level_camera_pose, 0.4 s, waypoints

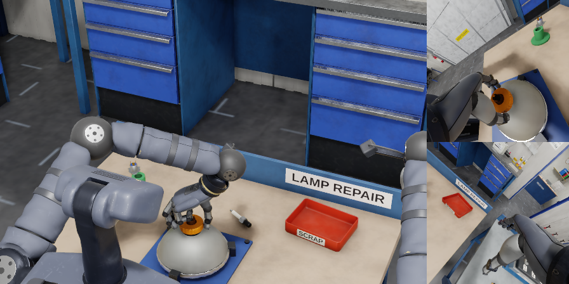R 376 931 1152, 0 100 0, 33 0 95, 96, tips 15 -12 123, 21 106 124, 4 106 125, -13 107 122, -28 104 102. L -91 1130 1328, 0 100 0, 99 0 -17, 63, tips 15 -7 124, 24 -85 125, 6 -85 125, -10 -41 61, -22 -40 55. Camera 1251, -2 56 83, 100 3 0
R594733538500600500533500595096t500500500i500500500m500500500r500500500l500500500 L477783582500600500599500483063t500500500i500500500m500500500r500500500l500500500

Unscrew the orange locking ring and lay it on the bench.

R594733538500600500532500595096 L477783582500600500557500418061t500498500r500500503l500500503
